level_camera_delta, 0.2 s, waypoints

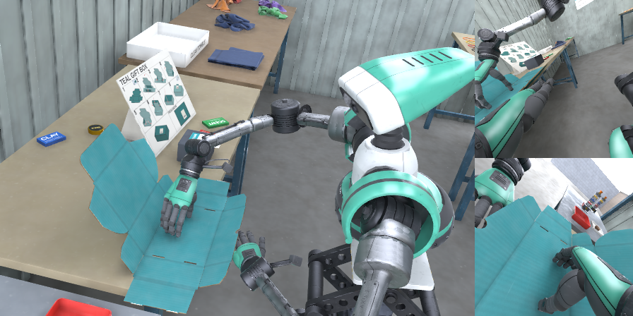R -51 865 1094, -1 100 -1, -30 -1 -95, 79, tips 15 -1 125, 21 93 125, 4 92 126, -13 95 122, -28 95 107. L 160 919 995, 17 91 37, 29 32 -90, 30, tips 55 -104 74, 27 -144 96, 4 -154 102, -17 -145 98, -40 -123 85. Base. Camera 1683, 6 50 86, 99 -12 0

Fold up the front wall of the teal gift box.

R501510502500500499500t500502500m500504501r500500500l500500500 L488461505494490502501t500500500i500500500m500500500r500500500l500500500 B500500500
